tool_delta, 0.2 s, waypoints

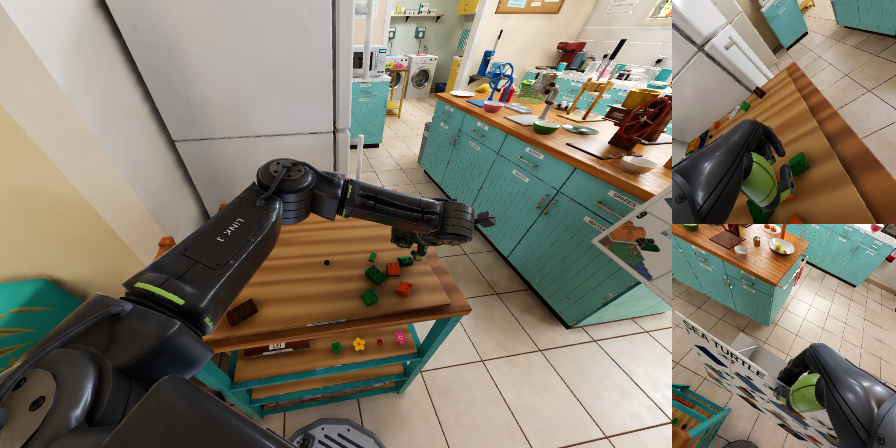R 639 74 134, -35 91 22, 93 32 18, 0, tips 16 41 124, 21 54 126, 5 54 125, -13 51 121, -27 51 109. L 196 457 403, 1 100 0, 23 0 -97, 4, tips 18 -33 107, 18 -61 108, 6 -43 74, -10 -40 66, -21 -39 59. Base. Head 24 41. Camera 1363, 0 66 75, 100 0 0

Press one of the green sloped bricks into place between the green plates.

R500500499500500500501t501517493i499486494m500498499r501497499l500500500 L500500504500500500499t500500500m500500500r500500499l500500500 B500500500
